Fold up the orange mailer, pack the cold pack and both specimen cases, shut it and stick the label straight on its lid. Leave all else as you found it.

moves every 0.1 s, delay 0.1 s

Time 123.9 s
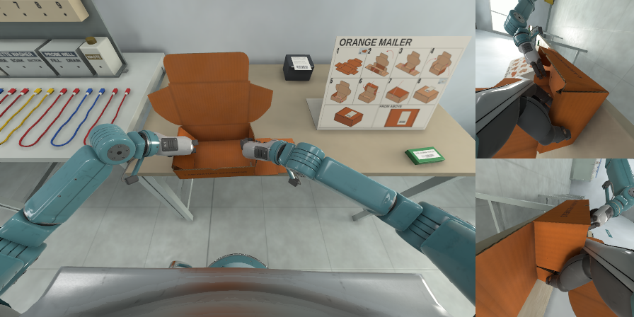C557 R513615340499557582400500499000t513537624i521550625m504552625e598591265 L460613332497582558401503490025t515487624i520446625m502449625e392590253 E501557

L488517503
L490516502
L489516502
hold
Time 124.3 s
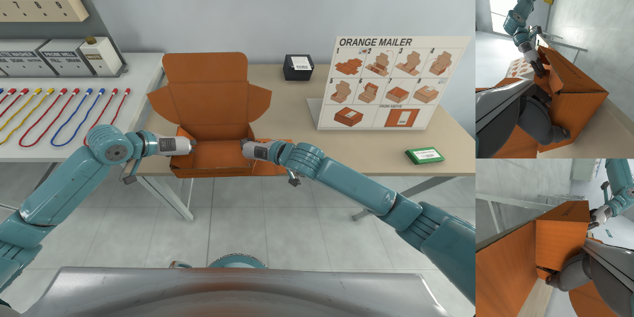C557 R513615339499557582400500499000t513537624i521550625m504553625e598591265 L459613332497581558401504490025t514486624i520445625m502448625e391590252 E501557

L489517502
Rm501495497
hold
hold
L494510501498499503500t502478496i500514494m502508496
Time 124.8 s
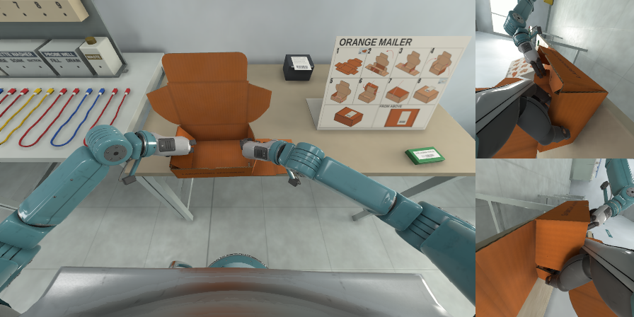C557 R513615339499557582400500499000t513537624i521550625m505553625e598591265 L458613332497581559401504490024t514486624i520445625m502448625e391590252 E501557

L497505501499500501500t501500500i500501500m500501500
L498502501497501499500t500501500i500499500m500499500
L498499501495503498500t499501500i499498500m500498500
L497498502494504497500t500501500i500498500m500497500
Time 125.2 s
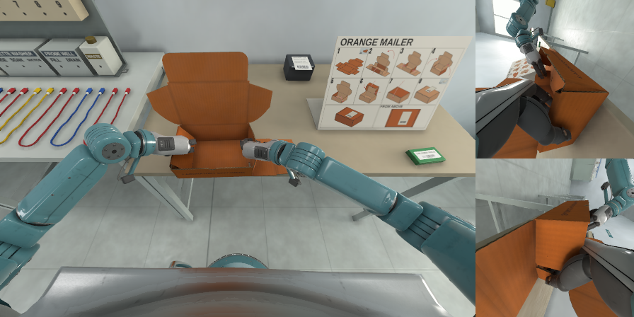C557 R513615339499557582400500499000t513537624i521550625m505553625e599591265 L459612332501583556400506493029t515488624i520442626m502446626e391589253 E501557

L496497503494505496500t500502499i500498499m500497499
L496497503494505495500t500503499i500488499m499488499
L497497503494505495500t500503500i500482499m501481499
L498499502t500499501i500482499m501483500
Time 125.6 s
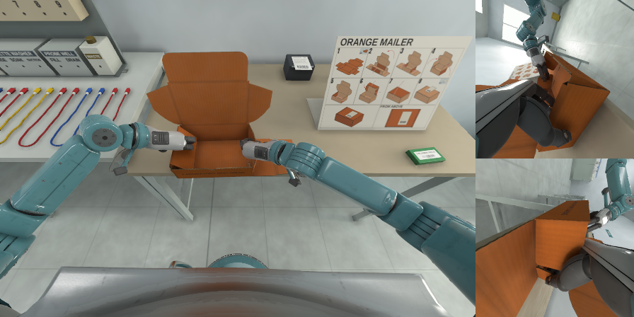C557 R514615339499557582400500499000t513537624i521550625m505553625e599591265 L458611333511587548401513500044t515491624i520430625m502434625e390586255 E501557

L499500501499501499500t500496501i501487499m502490501
Lt501494500
Lt501494500i501498500m501499500
Lt500494500i500504501
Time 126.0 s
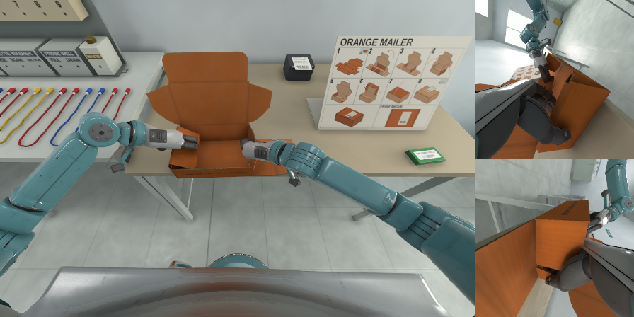C557 R513615339499557582400500499000t513537624i521550625m505553625e599591265 L458611333512588547401513500051t515486624i521417624m504424626e389586256 E501557

Lt500492499m501503499
Lt500491499i500505501m500504499
L500502501t501490499i500505500
Rt505512496i499495498m500496499 Lt501491499i500506500m500503500
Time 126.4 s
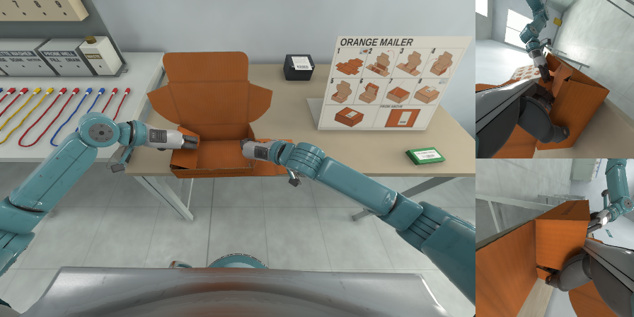C557 R514615339499557582400500499000t513537624i521550625m505552625e599591265 L457611333512588547401513500042t515481624i521421625m504427625e389586256 E501557

L501501500t501490499i500507500m500504500
Lt501490498i500507499
Lt501488498i500507499m500505499
Lt501487498i500508499m500505499
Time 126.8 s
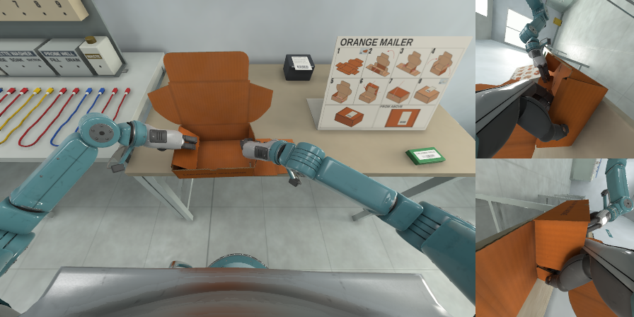C557 R514615339499557582400500499000t513537624i521550625m505552625e599591265 L457611333512588547401513500035t515478624i521426625m504431625e389586255 E501557

Lt500490498i500505499m500504499
Lt500493499i500502500m500502500
Lt500495499i499500500m500501500
R500502501t505517494i499492496m500494497 Lt500498500i500499500m500500501
R499502500498500500500t506522492i499489495m500493497 Lt500498500i500499500m500499500
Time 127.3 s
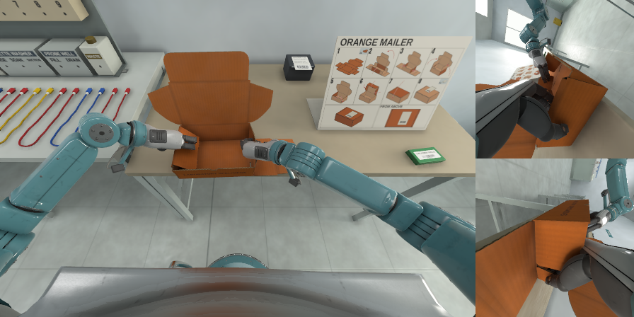C557 R514615339499557582400500499000t513537624i521550625m505552625e599591265 L457611333512588547401513500035t515478624i521426625m504432625e389586255 E501557

R497502500497500500500 Lt499499500i500499500
R496503499497500500500t506522491m500493497 Li500499500
R497503499i499488494 Lt500499500
R497504499498500500500
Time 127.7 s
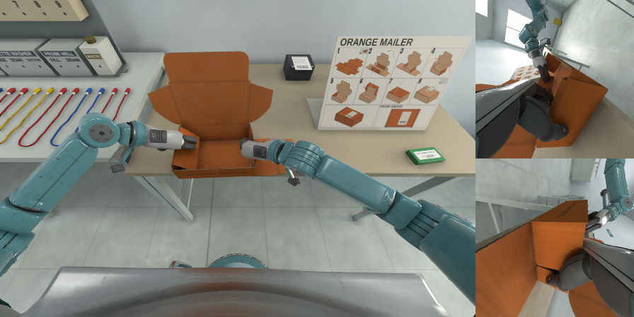C557 R512615339499560580400500499000t513538624i521550625m504552625e598591266 L457611333512588547401513500037t515480624i521424625m504430625e389586255 E501557

R498504499499500500500
R499505499501500500500
R500506500503500500500 Lt500499500
R500507500503500500500
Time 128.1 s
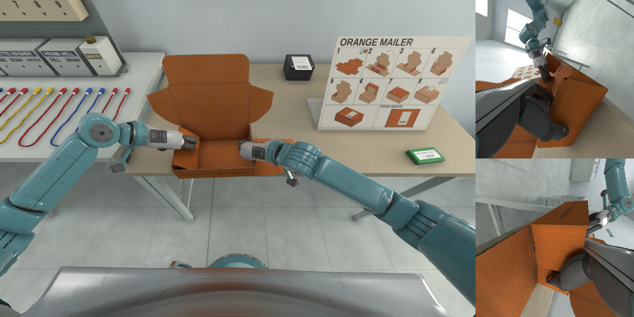C557 R511616338499558581400500498000t513539624i520551625m504552625e598592265 L457611333512588547401513500038t515480624i521424625m504430625e389586256 E501557

R501509500503501499500
R501510500502501499500
R501511500502500499500t504520492i500488495
hold
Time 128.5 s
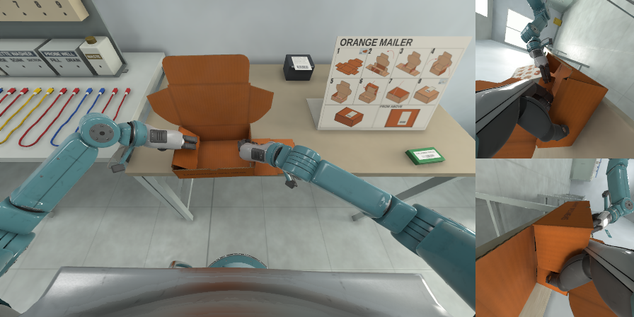C557 R511616339499556583400500499000t513539624i520551625m504552625e597593264 L458611333512588547401513500038t515480624i521424625m504430625e390586256 E501557

hold
hold
R498511502503501500500
R495511503504502500500
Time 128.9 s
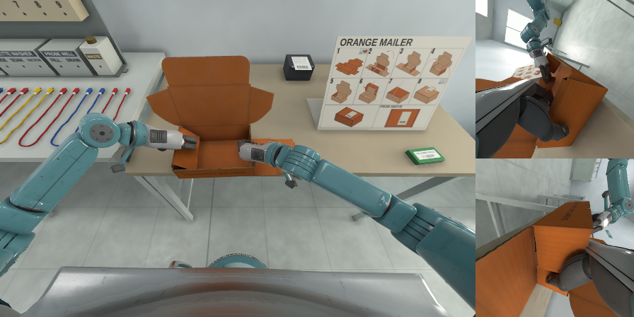C557 R511616338499557582400500499000t513539624i522551625m504551625e596593264 L458611333512588547401513500038t515480624i521424625m504430625e390586256 E501557

R493511503505503500500
R493510504506503499500
R493511505506503499500
R493511505505502500500
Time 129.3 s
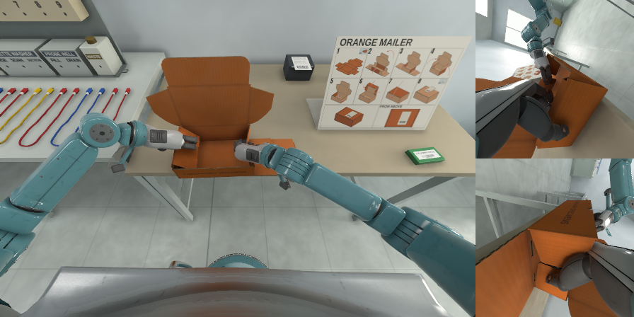C557 R507616339502554584400500502000t514539624i522552625m504551625e591597263 L457611333512588547401513500038t515480624i521424625m504430625e389586256 E501557

R497511504504501500500
hold
R501510503
hold
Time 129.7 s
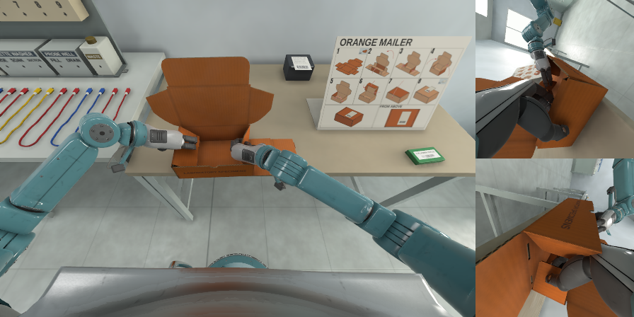C557 R506616340503552585400499504000t515539624i522553626m504551625e590598263 L457611333512588547401513500038t515480625i521424625m504430625e389586256 E501557

L500502502500500501500t500495499i500501500
L501506503501499503500t501482496i500510499m501505499
L502509504501497505500t503468490i500519496m501510497
L501508504502497506500t504460484i499525492m501513495
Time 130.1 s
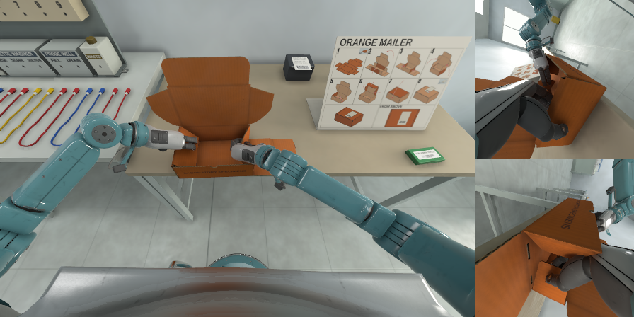C557 R506616340503552585400500504000t515539624i522553626m504550625e590598263 L457613334507587548400509498026t515474623i521432624m504435624e390586256 E501557

L502507503502498505500i499518494
L504506502502498504500t506466485i500513496m500509498
L504505502501498504500i500510497
L503507503501500503500i500510496
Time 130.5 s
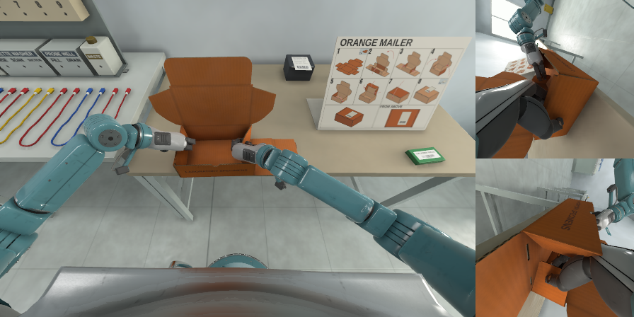C557 R506616340503552585400500504000t515539624i522553626m504550625e590598263 L455614335498586551400501494005t514464621i521444621m505443622e390587257 E501557

L502509504502501501500m500507498
L501510504502501500500i499511496m500506498
L500511504
L498512505501500500500
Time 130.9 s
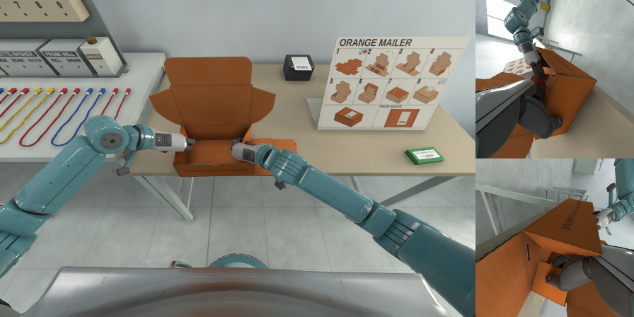C557 R506616341503552585400500504000t515538624i522553626m504550625e590598263 L455614335498584554400500495003t513462621i520444621m504444622e390587256 E501557

L498513506502500500500
L497513506501501501500t506469485i500515494m500511497
L496514507501501501500
L496514507
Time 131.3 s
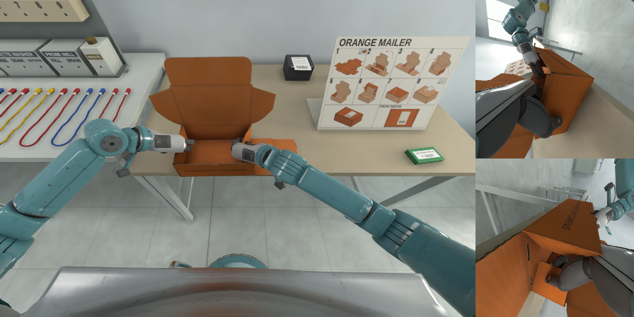C557 R506616341504552585400500504000t515538624i522553626m504550624e589598264 L454615336499582558400501497003t513460620i520443622m504443624e389587255 E501557

L496513505
L496513505
hold
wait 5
L497513504499499503500t506476489i501513495m501510496
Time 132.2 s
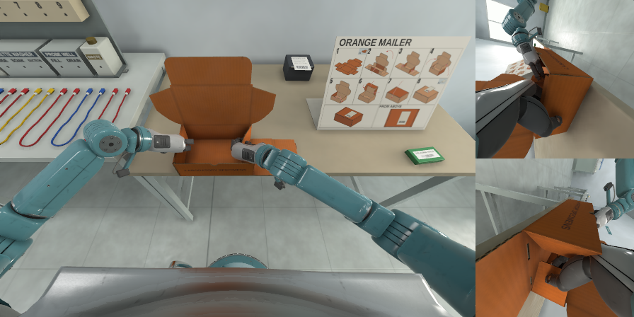C557 R506616341504552585400500505000t515538624i522553626m504550624e589598263 L454615336499581558400501497003t513460621i519443622m503442624e389587254 E501557

L500512501501499506500t505481492i501510496m501509496
L501514500503499507500t505484494i500507497m501507497
L500519500504499507500t505485495i500506498m501506498
L499519500505499505500t505486496i500504499
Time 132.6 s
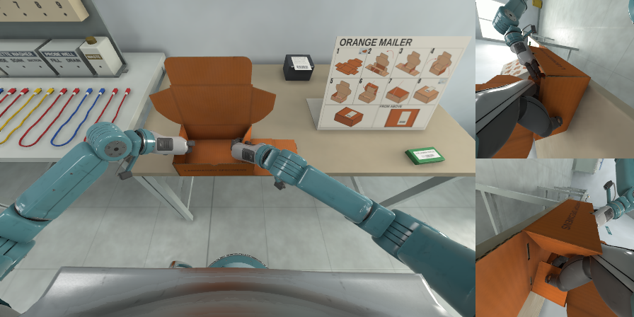C557 R506616340504552585400500505000t515538624i522553626m504550624e589598263 L454617336492577563400493496004t513461622i520443622m504442624e390588253 E501557

L499516499506500504500t504488496i500504499m500505499
L499513499504500503500i500504499
L499513500t504489496i500504499m500505498
L498515501500500501500i500503499
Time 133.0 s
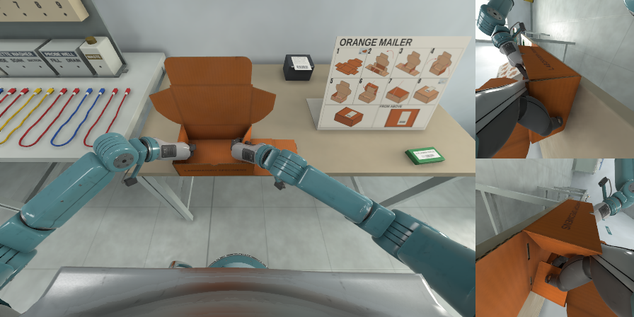C557 R506616340504552585400500505000t515538624i522553626m504550624e589598263 L454619336489573568401490495005t513462622i521442623m504442624e390590251 E501557

L498515501t504490496
Lt504490497m500504499
hold
Lt504488497i500504500m501505499
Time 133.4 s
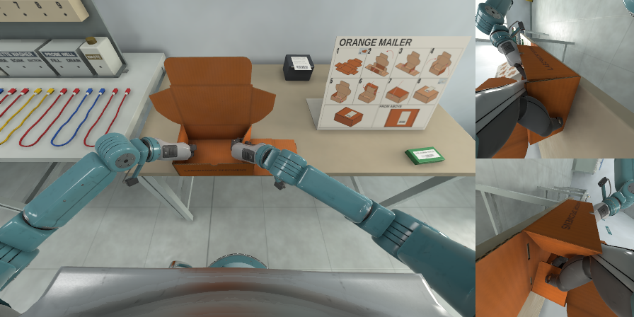C557 R506616341504552585400500505000t515538624i522553626m504550624e589598263 L454619336488573567401490494005t513463622i521442623m504443624e391590251 E501557

L497513501
hold
Lt504487496i500504498m500506498
L497514501t503488496m500505498
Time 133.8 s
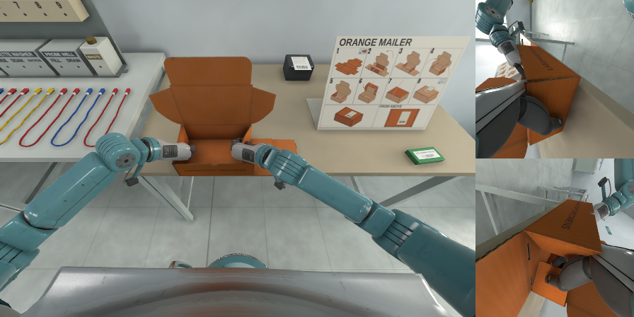C557 R506616341504552585400500505000t515538624i522553626m504550624e589598263 L454620336488573567401490494005t513463623i521443624m504443625e391590251 E501557

L497515501t503490497i500502499
L497516501
L497517501t503491498i500501500m500504499
L497517501t503491498
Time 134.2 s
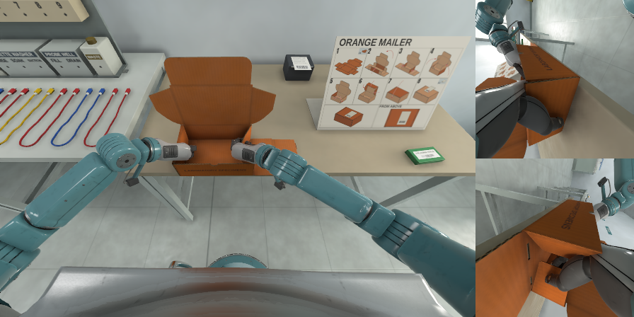C557 R506616341504552585400500505000t515538624i522553626m504550624e589598263 L455620336488574567401490494006t513464623i521443623m504444625e391590251 E501557

Lt503492498
L496517501i500501500
hold
L496517501
hold
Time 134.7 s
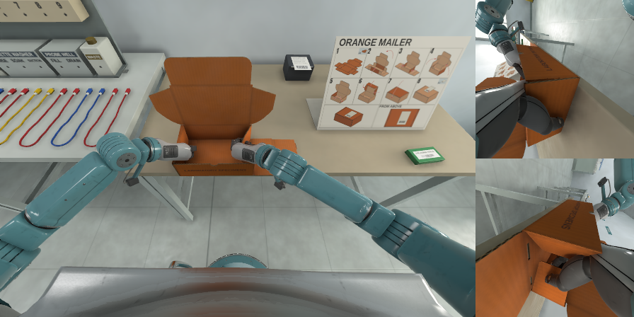C557 R506616341504552585400500505000t515538624i522553626m504550624e589598263 L455620336488574566401489494006t513464624i521442624m504444625e391590252 E501557

hold
R498506501t504530485i497479489m501492495 L496508501t504482493i500507497m500507497
R499503501t506538478i497474485m501489493 L496500502t506470485i499515493m501511494
R499502500503502500500t506538478i497473485 L497499505504503500500t507464480i499519491m501514493
R499502499503504500500m501488493 L499499508504505499500i499519491
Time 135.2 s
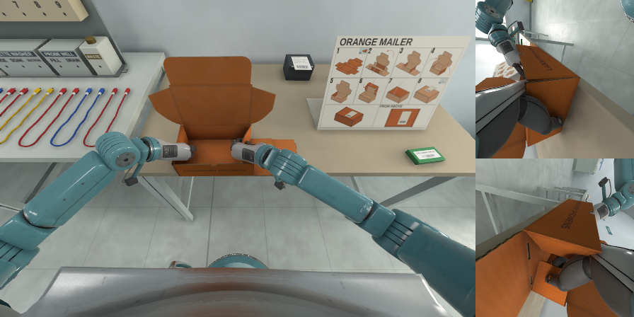C557 R506616340504552585400500505000t515540623i521553625m504550624e589598262 L454620335488574566401489495004t514462623i521443623m505444625e390589251 E501557

R500502498502505500500 L500500509503507499500t505467482i499518492
R500503497502505500500 L500501510502507499500t505466481m500514493
R500503497502505500500 L500501509501507499500t505466482
R500503498502505501500 L500502508501506499500t505465481
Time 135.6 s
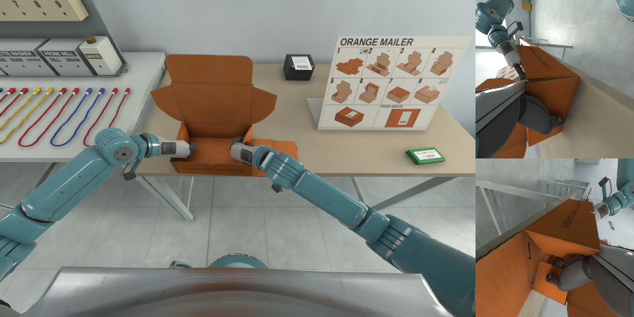C557 R507616339512551585401501513000t515540623i521553625m502550624e585601259 L454619339494573568401489503003t515462623i522444623m503444625e390587255 E501557

L500507505t505464480i498519491m502514493
L500512502
L500512501
Rt505536479i498472484m503488492
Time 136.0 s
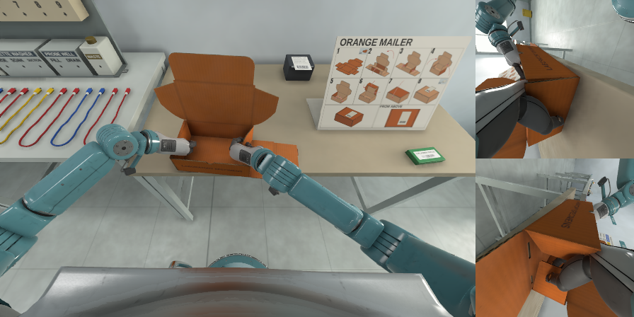C557 R507616339515551584402500517000t515540623i521553625m502550624e583602258 L455620341496573568401489506003t514462623i519444623m504444625e390587256 E501557

L499511500
hold
hold
R499501501500500500500
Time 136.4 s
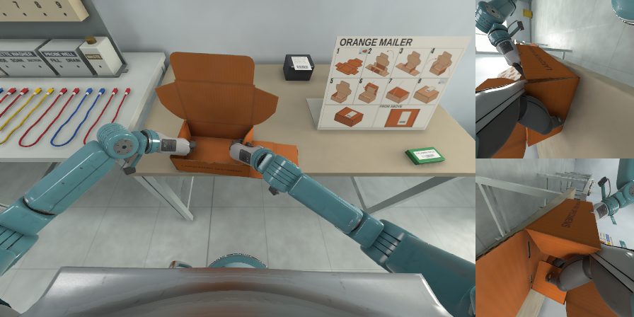C557 R507616339515551585402500517000t516540623i521553625m507550625e583602258 L454620341496574567401489506003t514462623i519444623m504444625e390586256 E501557

hold
R499501501
hold
R499501501500500500500
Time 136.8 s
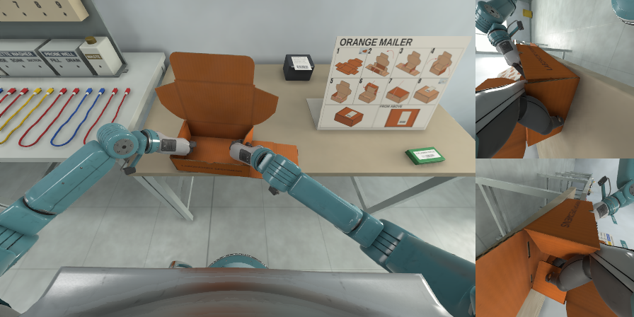C557 R507616339515552584402500518000t516540623i521553625m507550625e583602259 L455620341496574567401489506003t514462623i519444623m504444625e390586256 E501557

hold
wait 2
Rt503534482i498474486m498486492
Rt501518493i499487494m499493496
Rt501500500i501500500m501500500
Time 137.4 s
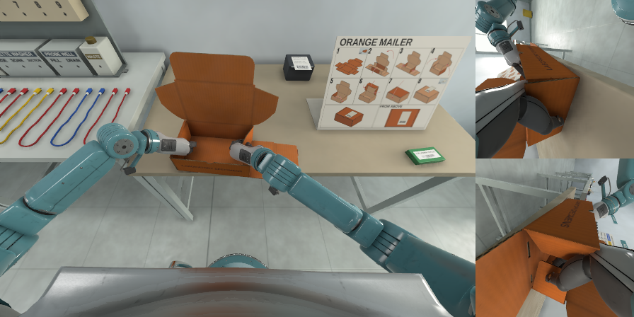C557 R507616339515552584402500518000t516540623i521553625m506551625e583602259 L454620341496574567401489506003t514462623i519444623m504444625e390586256 E501557

Rt500499500i500501500m501501500
Rt500499500i499501500m500502500
Rt500499499i499502499m500502499
Rt500498499i500503499m500503499
